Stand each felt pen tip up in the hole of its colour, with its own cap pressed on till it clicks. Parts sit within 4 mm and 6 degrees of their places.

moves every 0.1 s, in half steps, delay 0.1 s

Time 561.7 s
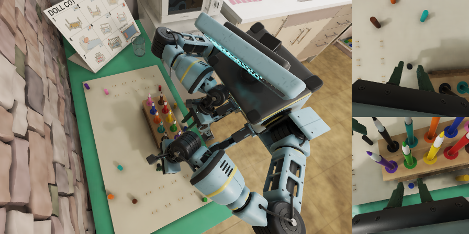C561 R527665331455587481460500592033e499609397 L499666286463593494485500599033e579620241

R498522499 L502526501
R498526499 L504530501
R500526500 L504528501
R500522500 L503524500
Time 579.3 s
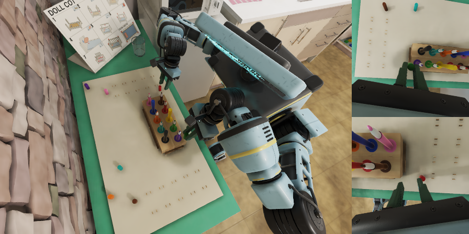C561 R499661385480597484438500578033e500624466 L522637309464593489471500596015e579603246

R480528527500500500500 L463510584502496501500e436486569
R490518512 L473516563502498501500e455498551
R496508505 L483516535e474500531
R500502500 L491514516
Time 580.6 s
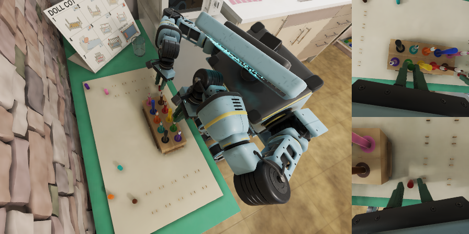C561 R494670390480597484438500578033e505629475 L514644327464593488469500595015e563601263

R500524500 L500528500
R500518500 L500526500
R500512500 L500522500
R500506500 L500522500
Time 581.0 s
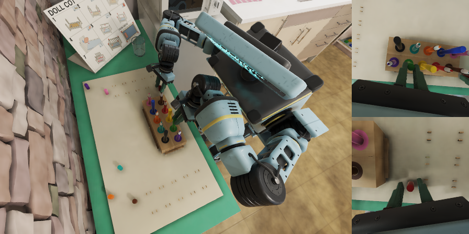C561 R494674390480597484438500578033e505631475 L514649327464593488469500595015e562604262

L501528498
L498532499
hold
L498518499
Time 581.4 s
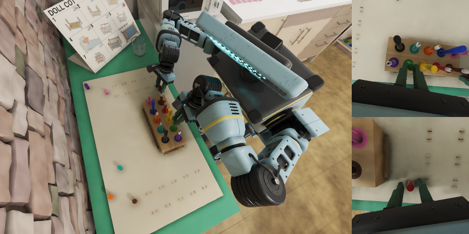C561 R495675390480597484438500578033e505632475 L514650328462592488468500595015e562605262

L498504499
L498502499
hold
hold
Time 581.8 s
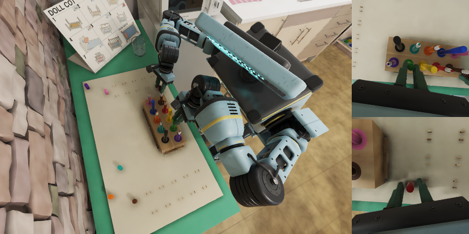C561 R494675390480597484438500578033e505632475 L514650327464593488469500595015e561605262

R500500500500500500467 L500502500501500498518
hold
hold
hold
hold
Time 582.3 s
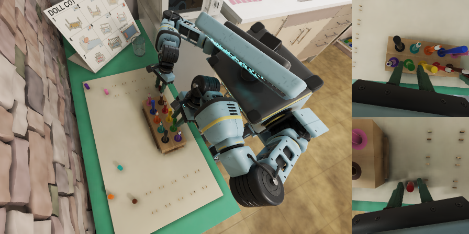C561 R494675390480597484438500578033e505632475 L514650327465593488469500595033e562605262

hold
hold
hold
hold
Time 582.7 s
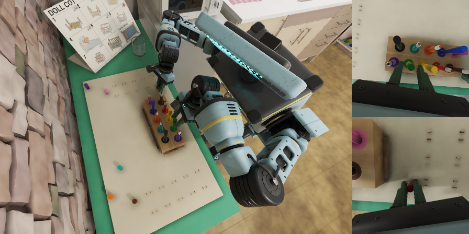C561 R494675390480597484438500578015e505632475 L514650327465593488469500595033e562605262

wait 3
R500496500 L500494500
R500488500 L500486500
R503474497 L506470500e507480504
R508458494500502500500e495476490 L516452503500502500500e513470503
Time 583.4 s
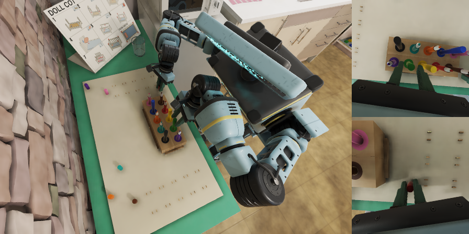C561 R494674390480597484438500578015e505631475 L514648327465593488468500595033e562604262

R522444487500504500500 L523444498e517470499
R540436474500504500500 L524446487500504500500e525472489
R550434456500506500500 L512458461498506499500e530488473
R553436437500508500500 L493474431500506500500e536508457
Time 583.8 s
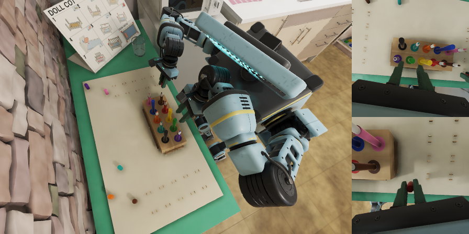C561 R498664388479597484439500580015e502625470 L517639327464593489470500595033e566598261

R542438423501508498500 L471490407500504500500
R525438414501506498500 L456498394500504500500
R507442409500506500500 L447508390500506500500
R488448406499508502500 L443520391499506502500
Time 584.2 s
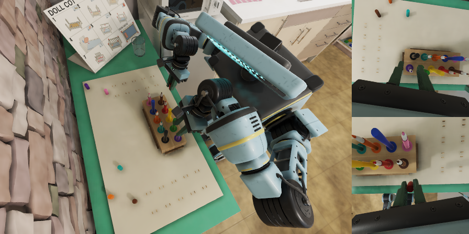C561 R508648371479597486444500583015e495614449 L513634308464593491474500597033e574602251

R476462417500508500500 L440534394499506502500e524536468
R472480437 L438548403e518534476
R477496459499502502500 L437556407499504502500
R486506480499502502500 L436562409499506502500
